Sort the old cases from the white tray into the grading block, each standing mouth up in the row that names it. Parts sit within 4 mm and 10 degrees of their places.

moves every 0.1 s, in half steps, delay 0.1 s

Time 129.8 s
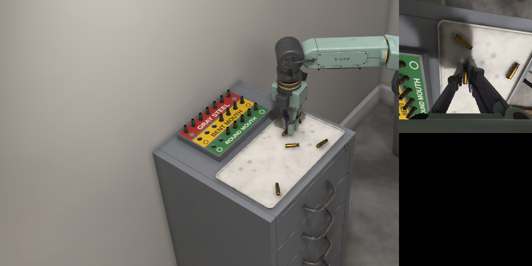C543 R526798565500600500582500443009e616746557

R447436479500440500500
R436452474500426500500
R436476474500424500500e434498506
R435492472500422500500e433506504
R436498474500422500500e438506502
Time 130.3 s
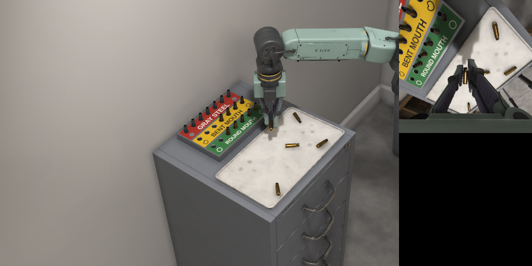C543 R510787558500600500600500505009e599741558

R436500474500422504500e442508500
R436502474499424512500e460516500
R437502473498422528500e486536503
R441500476495424543500
R444500477497424553500
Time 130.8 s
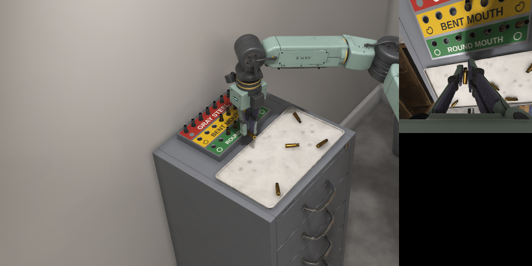C543 R495787552488599496576512564009e590745559

R444502477503428556500
R441504476511428562500
R441504476516432564500
R441504476521436565500
R444504477526442565500
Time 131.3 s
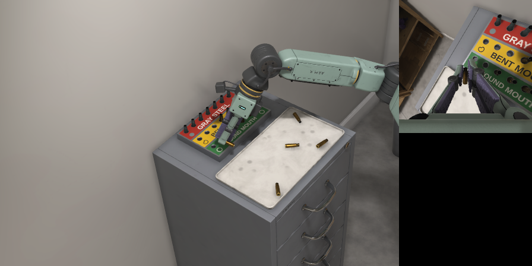C543 R479787545446582481507527596009e597765558

R450510480528452560500
R457518481527462554500
R471524487518476536500
R489524496508490516500
R501518502504498503500
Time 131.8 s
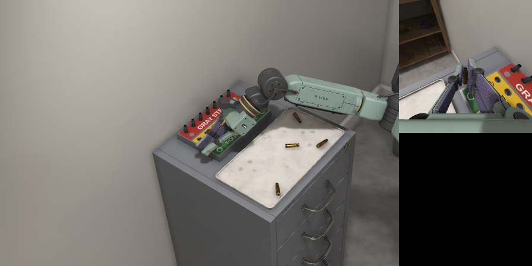C543 R468792541423558472467501594009e599787552

R505510502503500496500
R511498504504500489500
R513492504506500481500
R516490505507500479500
R514490506506500481500
